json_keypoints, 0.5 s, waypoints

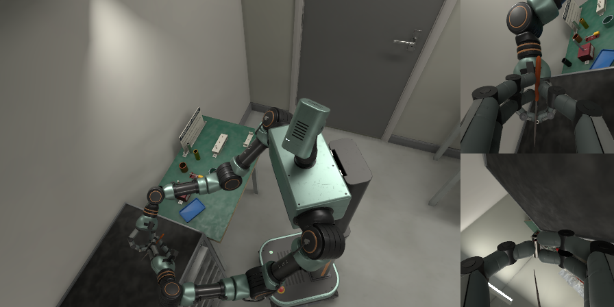R 730 17 313, 48 73 -48, -71 0 -71, 2, tips 0 -11 130, 12 8 131, -12 9 131. L 622 41 408, 22 -93 -29, -60 11 -79, 1, tips 0 9 145, 12 -9 146, -12 -9 146. Base. Camera 292 513 1533, -1 -58 -81, -98 18 -12
{"right": {"points": [671.9, -71.0, 370.9, 737.6, 16.8, 320.9, 721.8, 16.8, 305.2], "thumb": [0.0, -11.0, 130.0], "index": [11.5, 8.1, 131.2], "middle": [-11.5, 8.6, 131.1]}, "left": {"points": [595.0, 152.6, 443.7, 615.2, 42.1, 400.0, 627.9, 39.9, 416.7], "thumb": [0.0, 9.4, 145.3], "index": [11.5, -8.9, 145.9], "middle": [-11.5, -8.6, 146.2]}, "base": [0.0, 0.0, 0.000]}

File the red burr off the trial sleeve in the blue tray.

{"right": {"points": [671.5, -70.7, 370.5, 736.3, 17.1, 319.7, 722.2, 17.1, 305.6], "thumb": [0.0, -4.2, 125.8], "index": [11.5, 1.3, 127.2], "middle": [-11.5, 4.5, 128.6]}, "left": {"points": [591.7, 152.2, 454.1, 610.3, 38.1, 420.3, 624.5, 38.0, 434.4], "thumb": [0.0, 0.7, 141.3], "index": [11.5, -3.4, 144.0], "middle": [-11.5, -2.4, 143.4]}, "base": [0.1, 0.1, 0.000]}
